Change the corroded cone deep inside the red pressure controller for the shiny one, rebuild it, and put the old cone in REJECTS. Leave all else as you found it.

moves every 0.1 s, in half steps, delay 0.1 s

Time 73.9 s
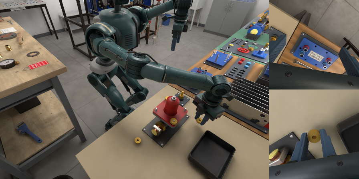C542 R576635342501600501534501406025e503572360 L559587437499600500543501590110e574542511

R500536500500590500500e507508505 Le500502500
R500526500502568501500
R500510500500538500500
R499506502500514500500
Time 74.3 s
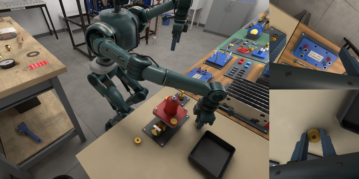C542 R576641342501600500476501403025e504574361 L559587437499600499543501590110e574543511

hold
hold
R499506502502500501513
hold
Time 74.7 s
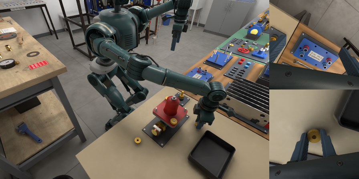C542 R576641342501600500473500404025e504574361 L559587437499600499543501590110e574542511

hold
R500500500500498500500
R500494500
R500474500
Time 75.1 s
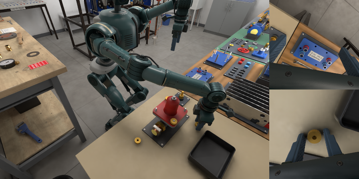C542 R576642342501600500473500404038e504575361 L559587437499600500543501590110e574542511

R499450502500504500495
R495428502500522500500
R487416506500548500500
R477416508502576501500
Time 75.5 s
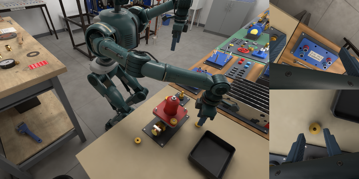C542 R575631342501600500463500407038e503570360 L559587437499600500543501590110e574542511

R470422516502596501500
R460432521502606501500
R448438527502610501500
R438452531504610501500e434460476
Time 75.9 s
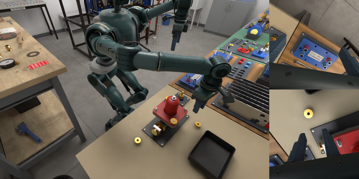C542 R568615346501600500413501452033e495560356 L559587437499600500543501590110e574542511

R432462535504612501500
R429474538504610501500
R427480538502610501500
R426486540502610501500
